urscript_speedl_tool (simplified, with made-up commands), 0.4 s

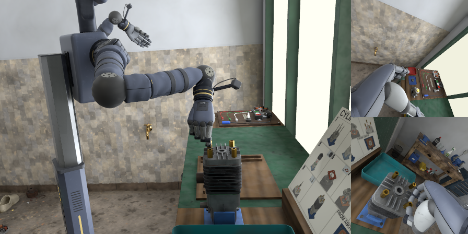R 77 331 882, 0 100 0, -18 0 -98, 2, tips 17 34 106, 19 58 108, 6 45 63, -10 42 56, -22 42 51. L -159 21 1869, 82 54 -17, 1 -32 -95, 96, tips 15 12 123, 21 -106 124, 4 -106 125, -13 -107 122, -28 -104 102. Base. Camera 576, -2 26 97, 100 7 0

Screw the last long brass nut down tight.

right: speedl(in_tool([-0.001, 0.002, 0.000, 0.02, 0.00, -0.53]), a=5)
right: rq_move(247)
right: set_thumb([-0.004, -0.024, 0.009])
right: set_index([-0.004, 0.024, 0.012])
right: set_middle([0.000, 0.000, 0.000])
right: set_ring([0.000, 0.000, 0.000])
right: set_little([0.000, 0.000, 0.000])
left: speedl(in_tool([0.000, 0.000, 0.000, 0.00, 0.00, 0.00]), a=5)
left: rq_move(0)
left: set_thumb([0.000, 0.000, 0.000])
left: set_index([0.000, 0.000, 0.000])
left: set_middle([0.000, 0.000, 0.000])
left: set_ring([0.000, 0.000, 0.000])
left: set_little([0.000, 0.000, 0.000])
set_base([0.000, 0.000, 0.000])
